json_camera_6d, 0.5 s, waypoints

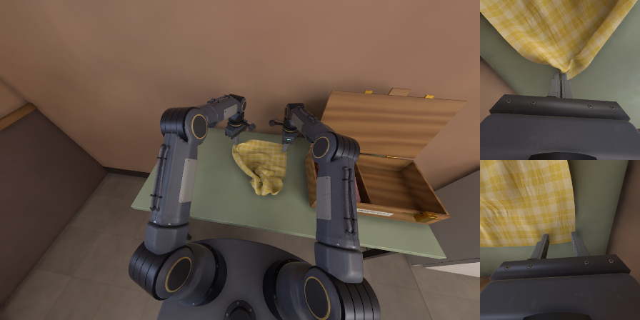R 238 -73 867, 1 62 79, 16 -78 61, 45. L -17 -93 833, 0 62 79, -65 59 -47, 2. Base. Camera 651, 0 -62 -79
{"right": {"position": [0.238, -0.073, 0.867], "rotation": [-0.986, -0.125, 0.105, 0.164, -0.777, 0.608], "gripper": 0.045}, "left": {"position": [-0.017, -0.093, 0.833], "rotation": [0.756, 0.515, -0.404, -0.655, 0.594, -0.467], "gripper": 0.002}, "base": [0.000, 0.000, 0.000]}

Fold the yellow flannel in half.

{"right": {"position": [0.238, -0.071, 0.871], "rotation": [-0.986, -0.126, 0.106, 0.164, -0.777, 0.607], "gripper": 0.044}, "left": {"position": [-0.017, -0.093, 0.832], "rotation": [0.756, 0.515, -0.404, -0.655, 0.594, -0.467], "gripper": 0.005}, "base": [0.000, 0.000, 0.000]}
